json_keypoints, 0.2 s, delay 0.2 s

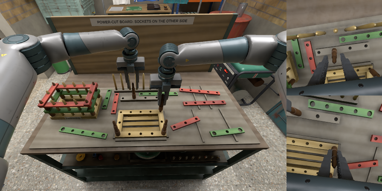R 556 -114 114, 0 0 -100, 0 -100 0, 16. L 666 36 133, 0 0 -100, 0 -100 0, 38. Base. Camera 151 -16 601, 68 -1 -73, -2 -100 -1
{"right": {"points": [556.3, -113.7, 234.5, 556.2, -95.7, 114.5, 556.3, -131.5, 114.5]}, "left": {"points": [666.2, 36.3, 253.4, 666.0, 7.6, 133.4, 665.9, 65.4, 133.5]}, "base": [0.0, 0.0, 0.000]}

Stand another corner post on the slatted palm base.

{"right": {"points": [556.0, -113.8, 215.6, 556.0, -103.8, 95.6, 556.1, -123.8, 95.6]}, "left": {"points": [666.2, 36.3, 213.6, 666.2, 7.4, 93.6, 666.1, 65.1, 93.5]}, "base": [0.0, 0.1, 0.000]}
